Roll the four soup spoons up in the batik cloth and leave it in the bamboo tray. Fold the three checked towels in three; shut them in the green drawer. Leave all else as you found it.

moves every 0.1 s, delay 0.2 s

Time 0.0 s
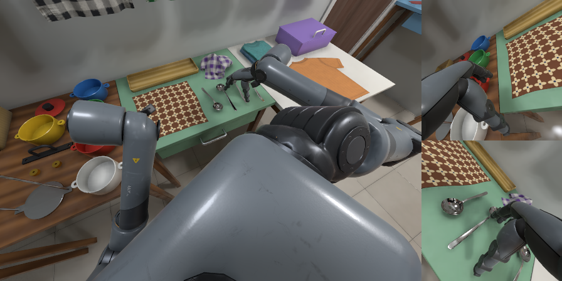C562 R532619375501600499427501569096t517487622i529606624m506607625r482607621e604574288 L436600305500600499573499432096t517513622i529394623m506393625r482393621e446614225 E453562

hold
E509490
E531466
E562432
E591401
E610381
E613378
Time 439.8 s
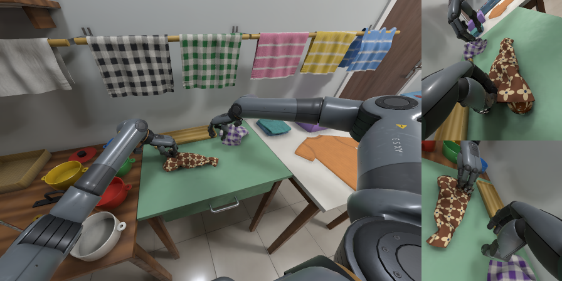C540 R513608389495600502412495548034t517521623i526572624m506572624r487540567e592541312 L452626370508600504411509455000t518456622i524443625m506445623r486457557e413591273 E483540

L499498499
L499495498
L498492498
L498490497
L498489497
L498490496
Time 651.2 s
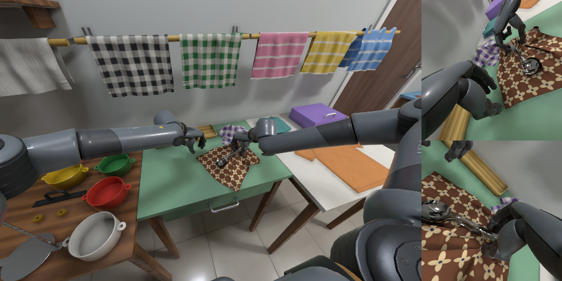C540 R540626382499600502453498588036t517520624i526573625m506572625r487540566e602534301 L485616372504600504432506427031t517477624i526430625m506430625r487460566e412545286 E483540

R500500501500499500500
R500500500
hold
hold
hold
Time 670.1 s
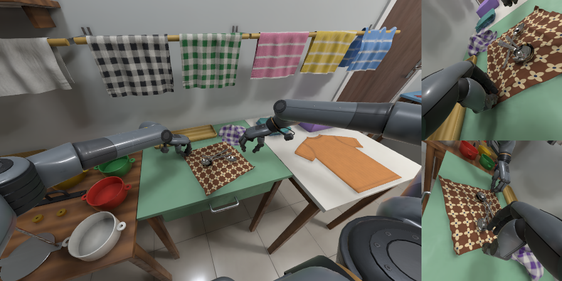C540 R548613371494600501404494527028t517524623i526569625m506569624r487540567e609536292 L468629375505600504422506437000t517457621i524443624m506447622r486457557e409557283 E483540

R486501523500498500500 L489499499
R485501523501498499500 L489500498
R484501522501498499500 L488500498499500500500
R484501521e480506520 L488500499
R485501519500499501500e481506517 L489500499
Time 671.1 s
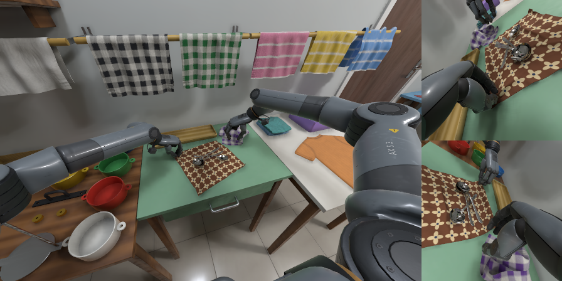C540 R534614394494600500402494520030t517524623i526570625m506570625r487541567e591545313 L457629374505600503422506437000t517457621i524443624m506447622r486457557e404558280 E483540

L500499500
hold
hold
R495500502500498500500
R488500505500496500500
R480502508500494500500
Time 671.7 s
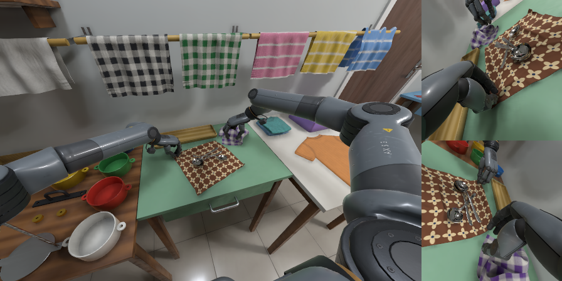C540 R533614395494600501402494520030t517524623i526570625m506570625r487541567e590545314 L456629374505600503422506437000t517457621i524443624m506447622r486457557e403558280 E483540

R475503510500493500500
R473505510500492500500
R473506510501491500500t500501500i500499500
R473508508501492500500m500499500
R474509508500494500500
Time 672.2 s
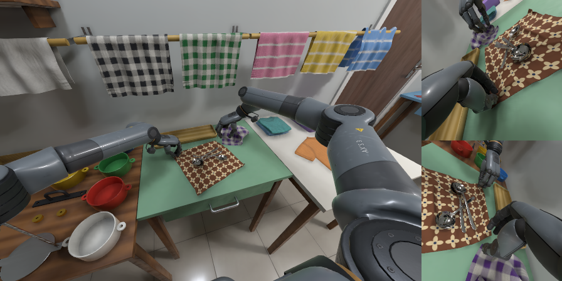C540 R522615399493600500401494508030t517524623i526570625m506570625r487541567e578550320 L456629374505600503422506437000t517457621i524443624m506447622r486457557e403558280 E483540

R478512506
R482514504500499500500
R488513503
R492509502
hold
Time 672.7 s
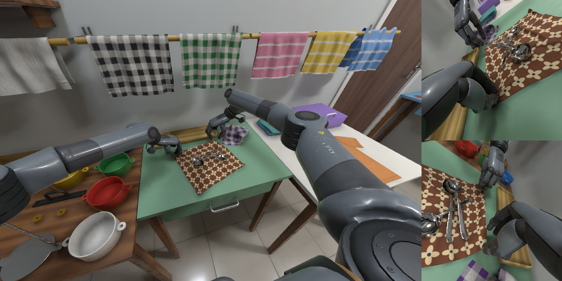C540 R510621403494600499400494499028t517525623i526569625m506569624r487541567e560557325 L456629374505600503422506437000t517457621i524443624m506447622r486457557e403558280 E483540

R499501500
hold
hold
hold
R500501497
R501503495
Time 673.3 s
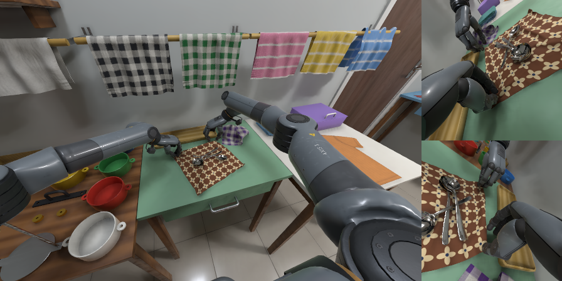C540 R508623404494600500400494499028t517525623i526569625m506569624r487541567e557558325 L456629374505600503422506437000t517457621i524443624m506447622r486457557e403558280 E483540

R502505493e512496498
R502508492
R501510494
R501512497
R499509499
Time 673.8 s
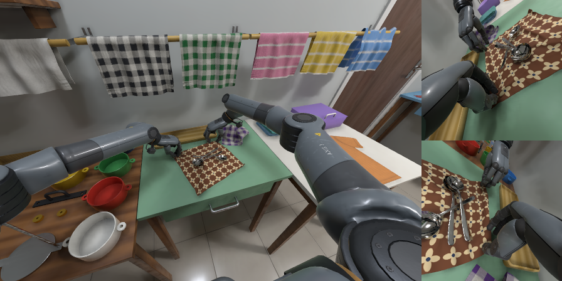C540 R508626401494600500400494499028t517525623i526569625m506569624r487541567e562558325 L456629374505600503422506437000t517457621i524443624m506447622r486457557e403558280 E483540

R499506500
hold
Rt500499500
R500503500500500500500
hold
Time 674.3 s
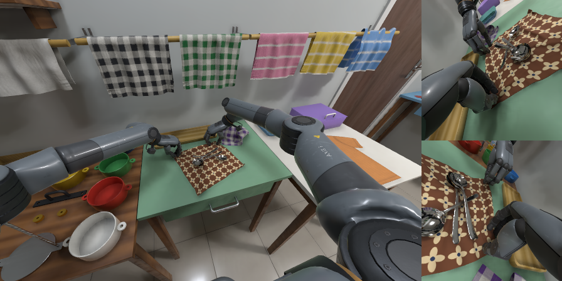C540 R508629401494600500400494499028t516525623i526569625m506569624r487541567e561560325 L456629374505600503422506437000t517457621i524443624m506447622r486457557e403558280 E483540

hold
hold
R501504500
Rt501499501
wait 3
R500505499
hold
hold
Rt500501500i500498500m500498500
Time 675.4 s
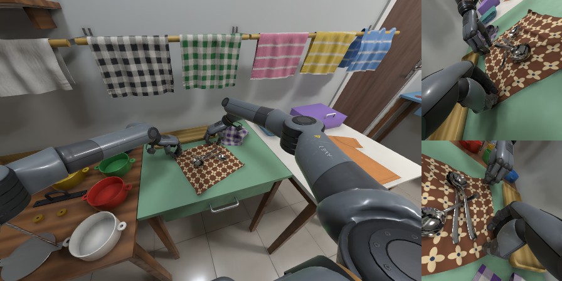C540 R508629401494600500400494499028t517525624i526569625m506569624r487540567e562559325 L456629374505600503422506437000t517457621i524443624m506447622r486457557e403558280 E483540

Rt500505499i500497499r500500499
R500505500t501510498i500495499m500496499r500500497
Rt501513497i500494499m500495498
Rt501511497i500495499m500495498r500500497
R499503499t501512496i499494498m500494498r500500497
Rt501507498i500495499r500500497 L500500500
R500503500t500502500i500498500m500498500r500500497
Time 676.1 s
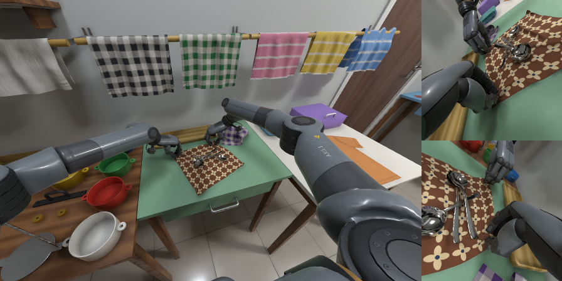C540 R508630401494600500400494499009t517537621i525562624m506563623r487541564e561560325 L456629374505600503422506437000t517457621i524443624m506447622r486457557e403558280 E483540

Rt500497502i500500501m500500501r500500497
R501504500t500496502m500501501
Rt500495502i500501501m500501501r500501498
Rt499495502m500501501
R501505500t499495502i500502501r500501500
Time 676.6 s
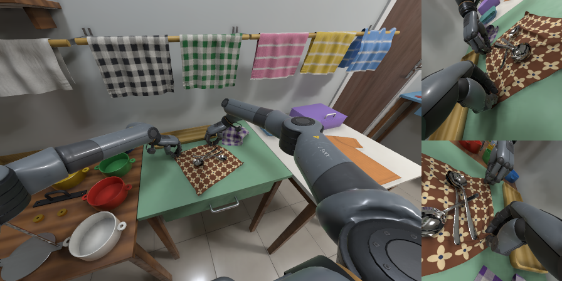C540 R508630401494600500400494499003t518540621i525559623m506560623r487541559e561560325 L456629374505600503422506437000t517457621i524443624m506447622r486457557e403558280 E483540

Rt499494502m500501501r500500503
R500505500t499492502i500503501m500501501r500499505
Rt499491502i500504501m500502501r500499506
Rt499491502r500499505
Rt499491503i500503501r500500504
Rt499490503r500500502
